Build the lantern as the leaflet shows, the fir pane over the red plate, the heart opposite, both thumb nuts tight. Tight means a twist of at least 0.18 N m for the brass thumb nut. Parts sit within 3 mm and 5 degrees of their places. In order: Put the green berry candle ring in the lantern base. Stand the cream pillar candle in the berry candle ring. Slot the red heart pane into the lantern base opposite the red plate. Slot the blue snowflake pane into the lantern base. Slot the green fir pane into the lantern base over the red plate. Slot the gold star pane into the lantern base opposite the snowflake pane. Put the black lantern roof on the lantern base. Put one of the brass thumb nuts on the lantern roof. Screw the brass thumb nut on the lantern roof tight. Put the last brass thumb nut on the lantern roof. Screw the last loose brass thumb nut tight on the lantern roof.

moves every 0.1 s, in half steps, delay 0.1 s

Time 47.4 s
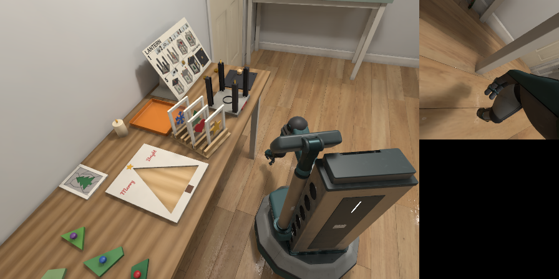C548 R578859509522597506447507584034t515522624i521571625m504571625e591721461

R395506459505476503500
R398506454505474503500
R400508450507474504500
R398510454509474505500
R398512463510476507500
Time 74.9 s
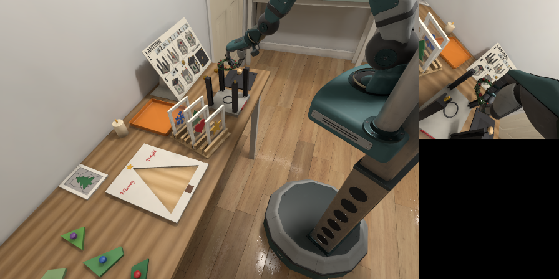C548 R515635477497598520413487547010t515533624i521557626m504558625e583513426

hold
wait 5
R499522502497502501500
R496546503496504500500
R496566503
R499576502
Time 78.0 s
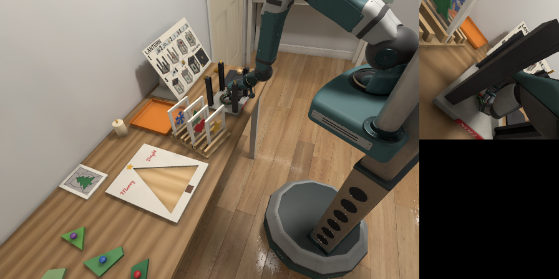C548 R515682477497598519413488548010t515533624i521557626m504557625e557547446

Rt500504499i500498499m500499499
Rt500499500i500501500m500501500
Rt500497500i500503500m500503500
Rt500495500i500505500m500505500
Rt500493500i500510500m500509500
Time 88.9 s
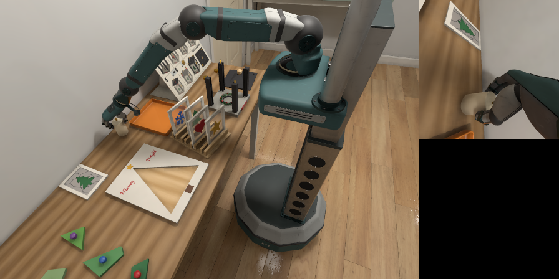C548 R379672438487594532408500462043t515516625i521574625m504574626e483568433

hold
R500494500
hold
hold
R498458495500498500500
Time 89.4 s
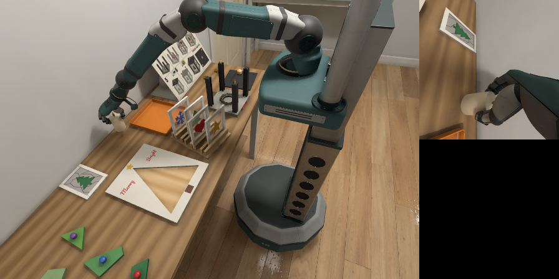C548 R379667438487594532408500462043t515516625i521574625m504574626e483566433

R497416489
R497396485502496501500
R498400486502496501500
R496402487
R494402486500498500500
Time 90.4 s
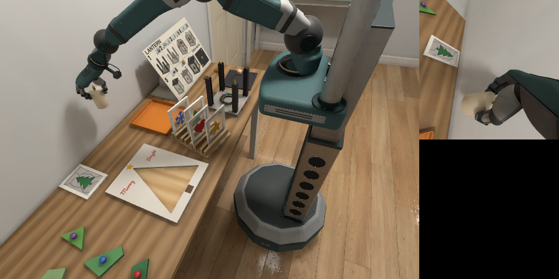C548 R377626432484593532409499457043t515516625i521574625m504574626e493544430

R500496500
hold
hold
hold
B495500501
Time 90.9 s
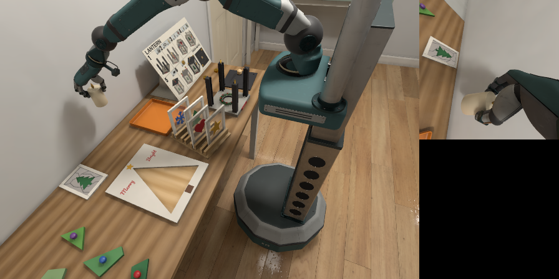C548 R377626432484593532409499458043t515516625i521574625m504574626e493544430

B486500502
B476500504
B466500506
B457500508
B450499509
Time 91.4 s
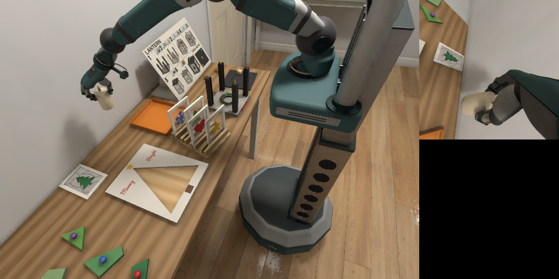C548 R390626424484593532410499456043t515516625i521574625m504574626e506544424

B443499511
B438499510
B434499509
B431499510
B431499510
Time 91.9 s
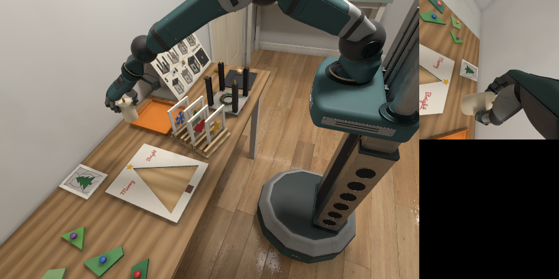C548 R421626402483593531412499453043t515516625i521574625m504574626e537544407

B432499510
B434499509
B438500508
Rt502520496m500492497 B442500508
B449500508
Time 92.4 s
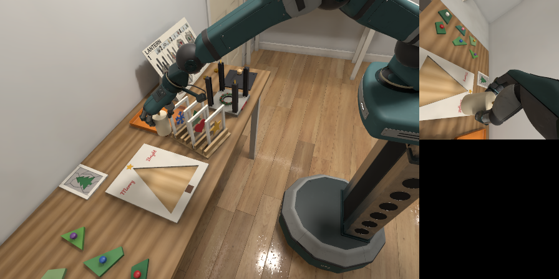C548 R454625384481593531413499450043t515515625i521574625m504574626e569544392

B457500508
B467500506
B476500504
B485500502
B494500499
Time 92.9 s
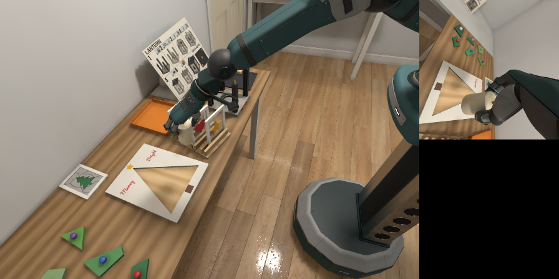C548 R470625374481593530415499448043t516516624i521574625m504573625e585544385

B498500491
B497500478
R501498503 B495500463
R503496504 B492500451
B490500441
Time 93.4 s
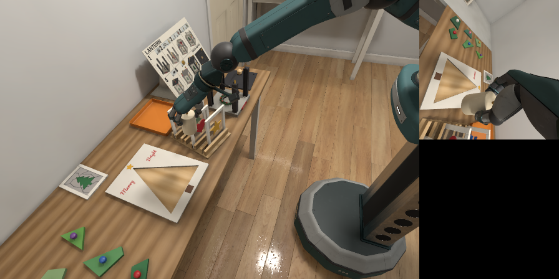C548 R472625393484593532410499457043t516516624i521574625m504573625e587544393

B489501433
R502498501 B489501427
B488501426
B487501425
B488501427
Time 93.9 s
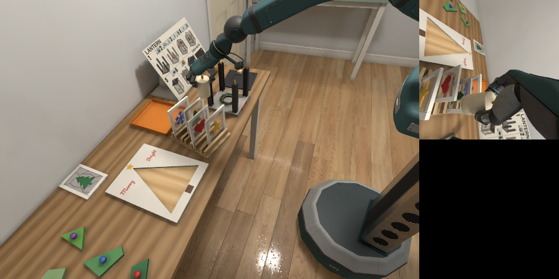C548 R489626449494593535401499485043t516516624i521574625m504573625e597544412

B489501432
Rt500520497 B490501440
B491500450
R501498498 B494500461
B496500474
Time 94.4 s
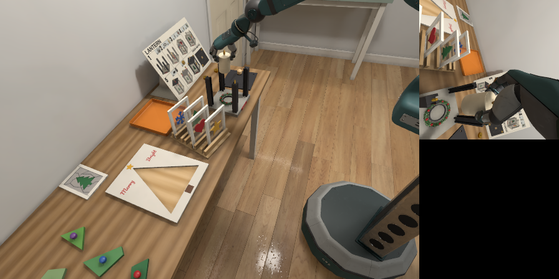C548 R507625479501593536400499503043t516515625i521574625m504573625e609544425

R497500501 B498500487
R497500496
hold
hold
hold
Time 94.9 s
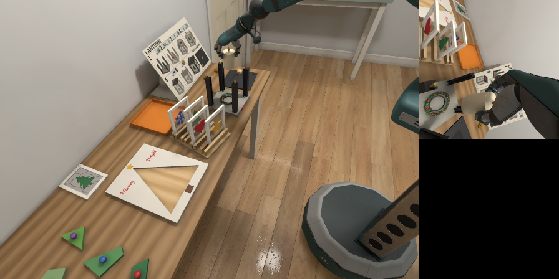C548 R509626482501593536400499505043t515515625i521573625m504573625e610544426

R493516496498502499500
R484538492496502500500
R488560494
R496572498
R500578500500500500500
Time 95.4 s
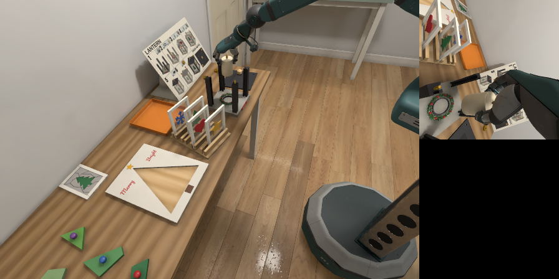C548 R507637481502594534400500506043t515515625i521573625m504573625e606551428

R500578500
R498580499
R501580498
R501578498
R500572500
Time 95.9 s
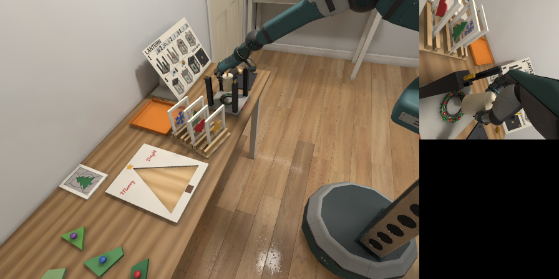C548 R507659481502594534400500506043t515515625i521573625m504573625e602563430

R500560500
R500544500
R503524499
hold
R500498500
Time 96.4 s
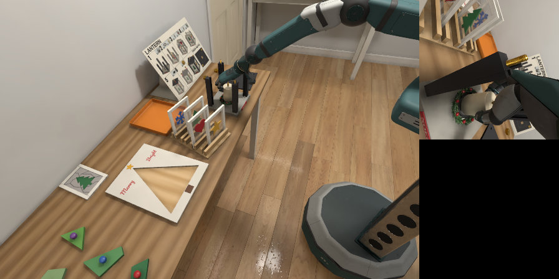C548 R507669481502594534400500506043t515515625i521573625m504573625e600570431

hold
hold
R500502500
R500504500
R500506500
R500508500
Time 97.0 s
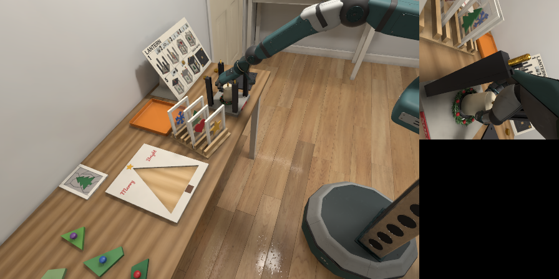C548 R507670481502594534400500506043t515515625i521573625m504573625e600571431

R500510500
R500510500
hold
hold
hold
Rt500510499i500494499m500496499
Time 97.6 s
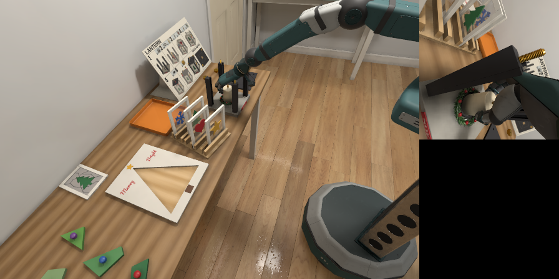C548 R507672481502594534400500506044t515514625i521574625m504574625e600573431

Rt499500500i500499500m500499500
Rt500498500i500502500m500502500
Rt500496500i500505500m500504500
Rt500492500i500512500m500512500
Rm500511500
Rt500497500i500507500m500507500
hold
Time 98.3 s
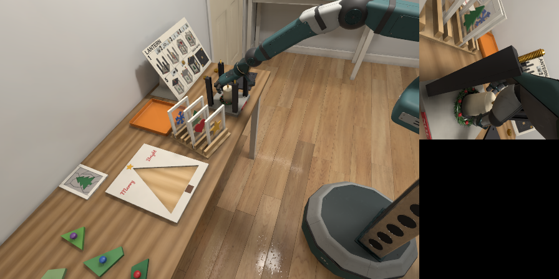C548 R507672481502594534400500506063t515507625i521586626m504585625e600573431

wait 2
R503478499t500501500
R503452499
R500430500
R500418500
R500404500
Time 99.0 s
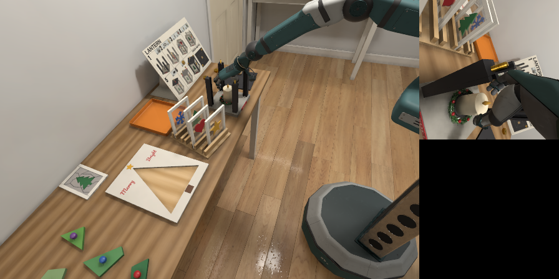C548 R507661481502594534400499506063t515508625i521586626m504585625e602563430

R498396499
R490398488495504502500
R482410475489508503500t500504500i500494500m500494500
R469444455482514509500t500510500i500488500m500488500
R459478440477520513500m500488500
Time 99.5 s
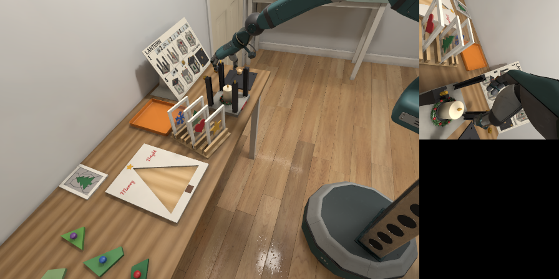C548 R504635477501596529401497511058t515510625i521583626m504583626e605550425

R453496431473522513500t500510500i500488500m500487500
R453500429474522511500t500510500i500489500m500494500
R457500426474522511500t500510500i500494500m500494500
R461500423474522511500t500500499m500498499
R462500422474522511500t501505498i500495499m500495499
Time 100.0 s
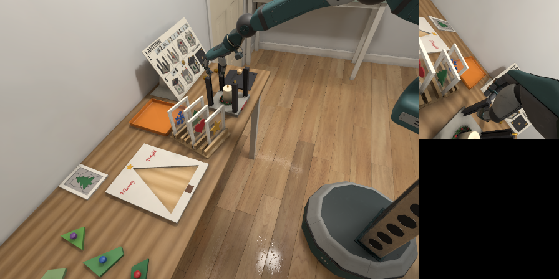C548 R492634457493600505406492532028t515525625i521567626m504568626e601554419

R463500420474522511500t500503500i500498500m500498500
R464500421472522510500t500508499i500496499m500498500
R465500419472520510500t501512497i500494498m500498499
R469500416473520509500t500499500i500501500m501500500
R472504418471520508500t500497501m500501500
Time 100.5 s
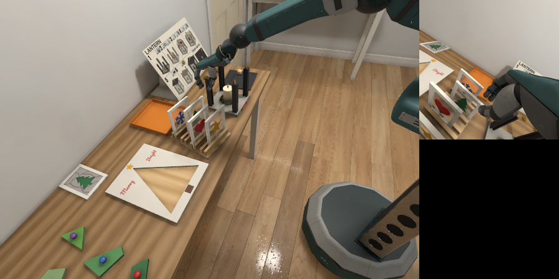C548 R482634435483597482415494552014t516534623i521561624m504564625e597556411

R478516433477516506500m500501501
R484528449484512505500
R491528473491506504500
R498524490497502501500
R501514498
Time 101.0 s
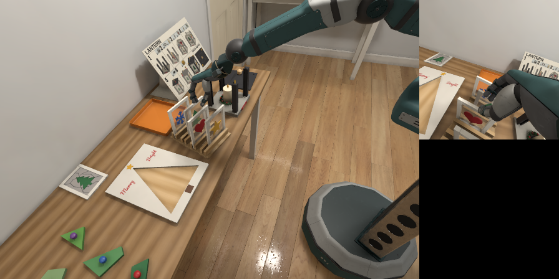C548 R477639421476592470421500562022t515528624i521565625m504565625e595560407

hold
hold
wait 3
R501498503
hold
hold
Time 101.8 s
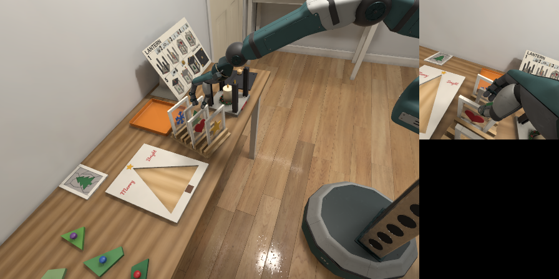C548 R477640421476592470421500562022t515528624i521565625m504565625e595560407

hold
R500516500
R500532500
R500536500
R500530500
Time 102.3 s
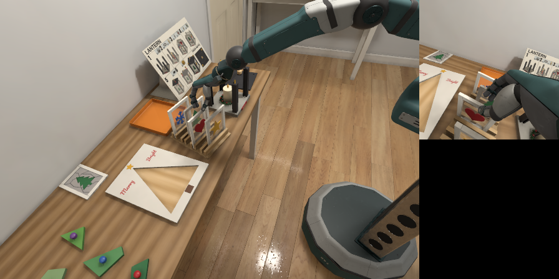C548 R477646421476592470421500561022t515528624i521565625m504565625e594563407

R502528501
R502526501
R500516500499502502500
hold
R500500500500500500500
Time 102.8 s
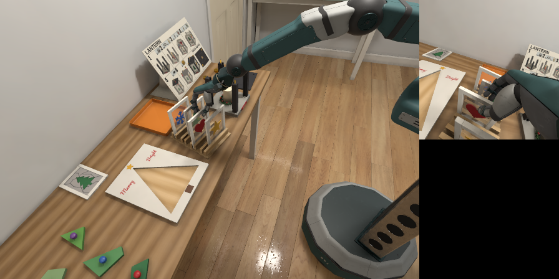C548 R477651421476592469422500562022t515528624i521565625m504565625e593566407

hold
hold
R502500501t500505500i500496500m500495500
hold
Rt500505500i500495500m500495500
Rt500504500i500495500m500494500
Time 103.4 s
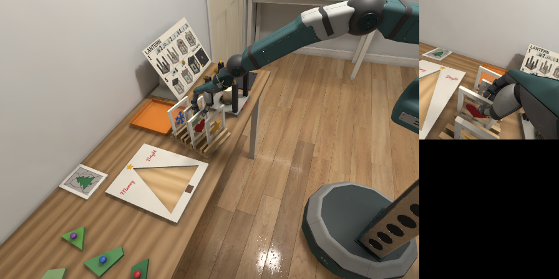C548 R477651421476592469421500562013t515533624i521561625m504561625e593566407

Rt500504500i500495500m500495500
Rt500504500i500495500m500494500
Rt500504500i500495500m500494500
Rt500499500i500495500m500499499
Rt500502499i500499499m500498499
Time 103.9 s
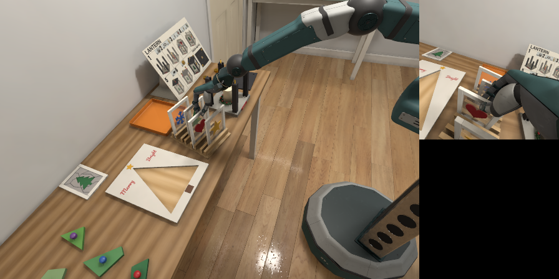C548 R477651421476592469421500562005t515535625i521556626m504555626e593566407

Rt500509497i500497498m500497498
Rt501516495i499494497m500495498
Rt501518494i499491496m500494497
hold
R500498500
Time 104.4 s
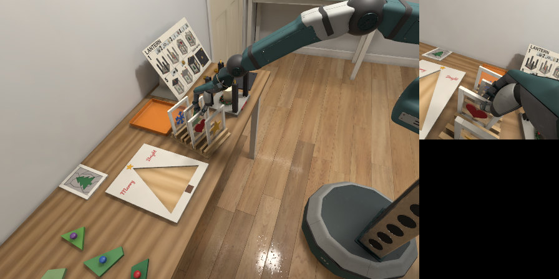C548 R477651421476592469421500562003t515537624i521555625m504555625e593566407

R500484500
R500468500
R500444500
R500432500
R502452501
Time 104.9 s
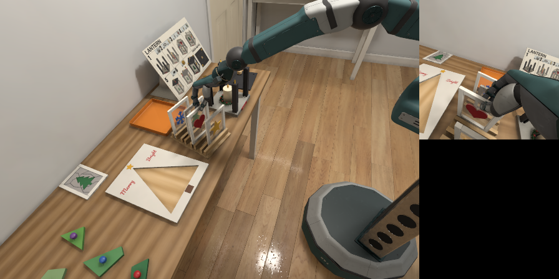C548 R477641421476592469421500562003t515537624i521555625m503555625e595560407

R502482501
R500498500
hold
hold
hold
R500456500
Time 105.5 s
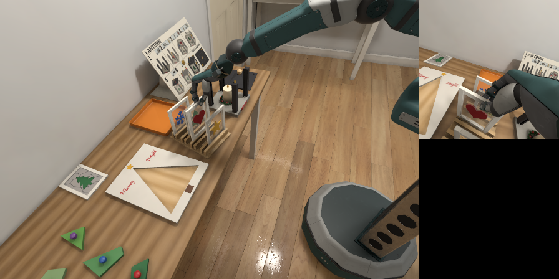C548 R477638421476592469421500562003t515537624i521555625m503555625e595559407

R500410500
R501390498
R502392496
R501396489500498500500
R502402474500496500500
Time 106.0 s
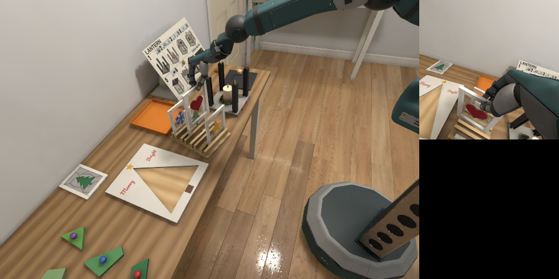C548 R477615421476592469421500562003t515537624i521555625m503555625e600548406

R507414447500492500500
R511432427500490500500
R515456409500488500500
R517478401500486500500
R520490396501484498500
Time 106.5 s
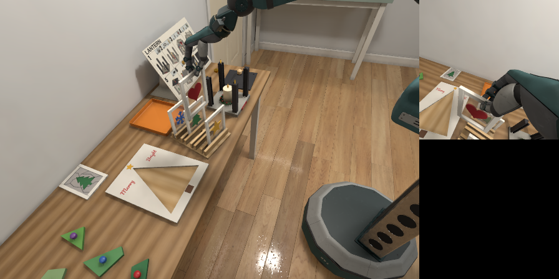C548 R480597404478592467416499555003t515537624i521555625m503555625e605538398

R525496396501484498500
R529498396500484500500
R532498395498486499500
R535500397498486499500
R537500398500484500500
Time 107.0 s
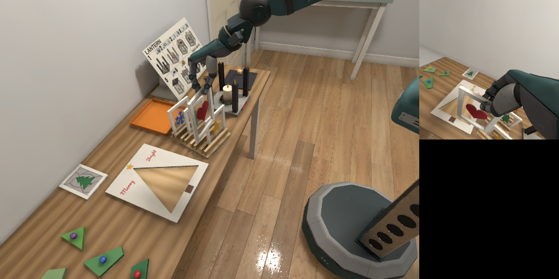C548 R488596376483592465409500542003t515537624i521555625m503555625e611530388

R542500400500484500500
R544498401500484500500
R548498403500484500500
R550500404500484500500
R553498406500484500500
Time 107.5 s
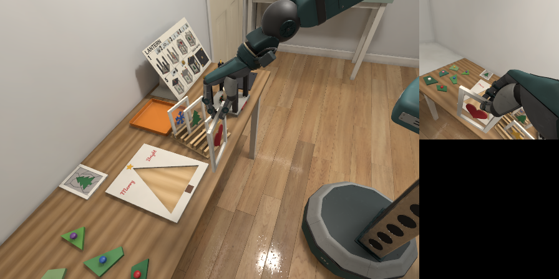C548 R499596351488592463404499528003t515537624i521555625m503555625e618524380

R557498408500484500500
R560500410501484498500
R564498411500484500500
R567498413500484500500
R567498418500484500500
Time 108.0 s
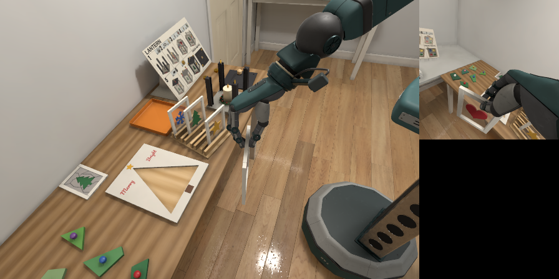C548 R515596327494592461401499513003t515537624i521555625m503555625e627519374

R562498428500486500500
R554500440501488498500
R538498457500492500500
R524500474500494500500
R511498488
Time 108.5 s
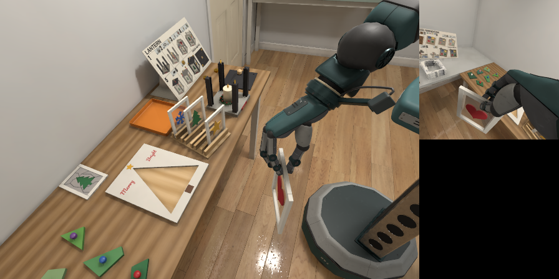C548 R529596312498592461400499502003t515537624i521555625m503555625e632516371

hold
R502500496
hold
hold
hold
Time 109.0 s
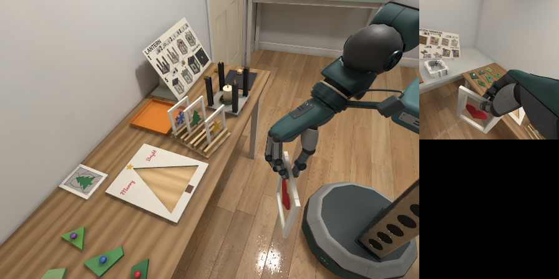C548 R530596311499592461400499501003t515537624i521555625m503555625e632516371

B502500498
B508500493
B517500486
B526499478
R497500505 B535499471
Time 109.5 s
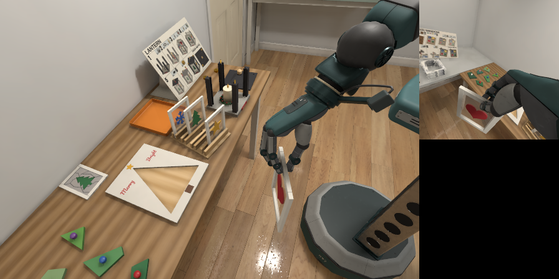C548 R523596322497592461400499505003t515537624i521555625m503555625e628516378

R500498504 B542499466
B549498461
R501498503 B556498453
B561497450
B565497447
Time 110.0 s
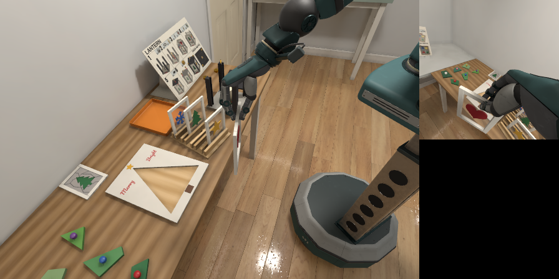C548 R504596365492592462402499519003t515537624i521555625m503555625e614516410

B568497445
B570496443
R500500504 B570496441
B570496443
B569496445
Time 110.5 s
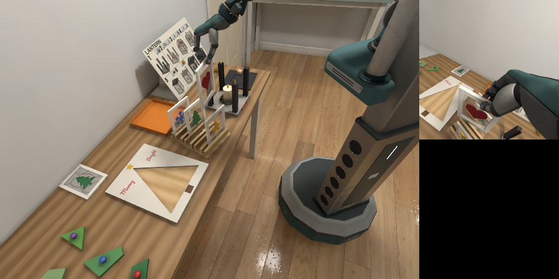C548 R485596436484592465408499539003t515537624i521555625m503555625e603516456

B565497447
B561497451
R502498496 B556497454
B550498460
R501498498 B543498466
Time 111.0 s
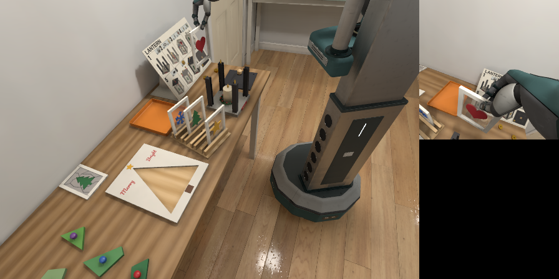C548 R482596501477592468417499556003t515537624i521555625m503555625e601516497

B534499472
B526499479
B517499486
R500500496 B509499493
hold
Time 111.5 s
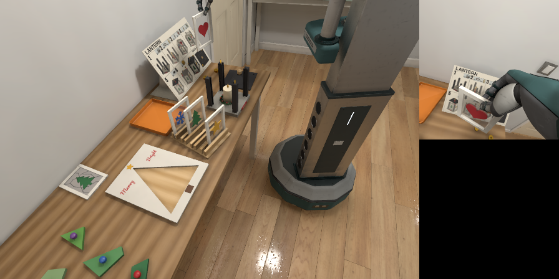C548 R485596530475592470422499563003t515537624i521555625m503555625e603516513

hold
hold
hold
R502498501
hold
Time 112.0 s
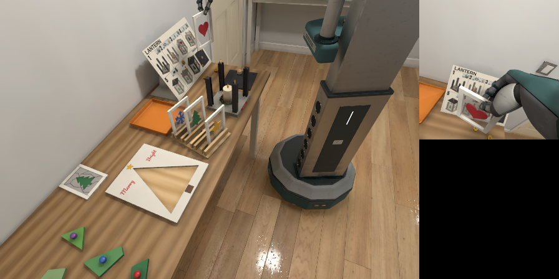C548 R485596529475592470422499563003t515537624i521555625m503555625e603516513

hold
hold
R505506464500494500500 B500500500
R512512425500488500500
R517514410500486500500
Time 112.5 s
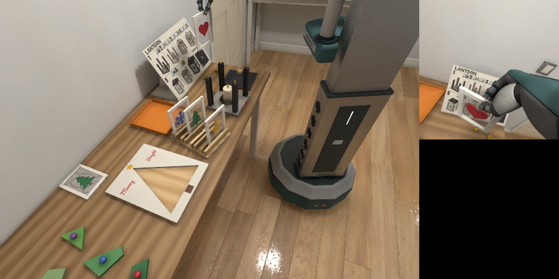C548 R486597524476592469420499560003t515537624i521555625m503555625e604515510

R519514411499484502500
R522514414499484502500
R524514414500484500500
R522512422500486500500
R521510434500488500500
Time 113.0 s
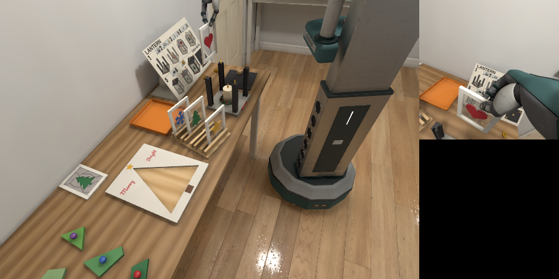C548 R491601502479592467413498549003t515537624i521555625m503555625e607513504

R515506454
R510504472498496499500
R504502484
hold
hold
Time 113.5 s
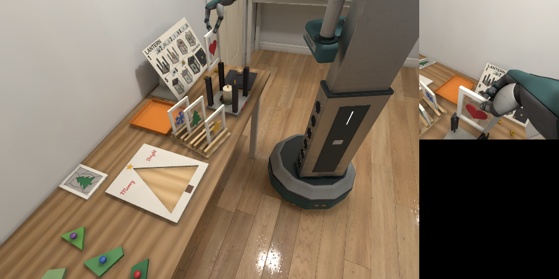C548 R494603493481592465410498544003t515537624i521555625m503555625e608512502

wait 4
R500498500
hold
hold
R501500498
hold
R500504500
R502512501501500503500
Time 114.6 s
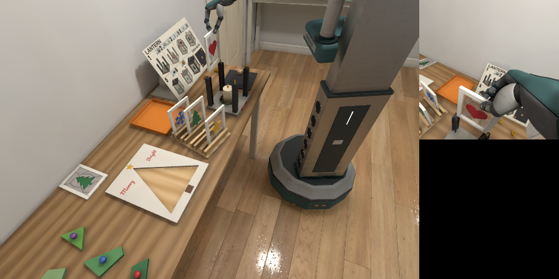C548 R494603492481592465410499544003t515537624i521555625m503555625e608512502

R502520501
R501522498
R501516498
R500508500
hold
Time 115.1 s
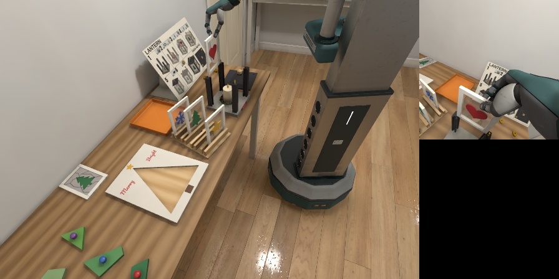C548 R494607492480592465410498544003t515537624i521555625m503555625e606513502

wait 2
R502500501
hold
R503504499
R503506499
R500506500
